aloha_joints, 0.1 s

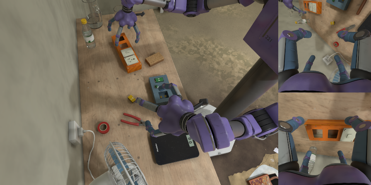R joints 29 45 80 84 -125 -9, 620 -604 110, 19 -5 -98, 69 71 10, 171, tips 0 -96 179, 95 0 179, 0 95 179, -95 0 179. L joints 50 -5 82 99 -139 45, 708 27 320, 17 -72 -67, -75 35 -56, 120, tips 0 70 179, 70 0 178, 0 -70 178, -70 0 179. Camera 883 283 947, -20 -46 -86, -92 39 0
[0.877, -0.084, 1.434, 1.721, -2.433, 0.783, 0.61, 0.000, 0.070, 0.179, 0.070, 0.000, 0.178, 0.000, -0.070, 0.178, -0.070, 0.000, 0.179, 0.503, 0.779, 1.394, 1.467, -2.181, -0.164, 0.88, 0.000, -0.096, 0.179, 0.095, 0.000, 0.179, 0.000, 0.095, 0.179, -0.095, 0.000, 0.179]

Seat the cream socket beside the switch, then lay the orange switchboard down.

[0.877, -0.085, 1.437, 1.720, -2.435, 0.785, 0.62, 0.000, 0.071, 0.178, 0.069, 0.000, 0.178, 0.000, -0.069, 0.178, -0.071, 0.000, 0.179, 0.322, 0.933, 1.621, 1.473, -1.968, -0.128, 0.88, 0.000, -0.096, 0.179, 0.096, 0.000, 0.179, 0.000, 0.096, 0.179, -0.096, 0.000, 0.179]
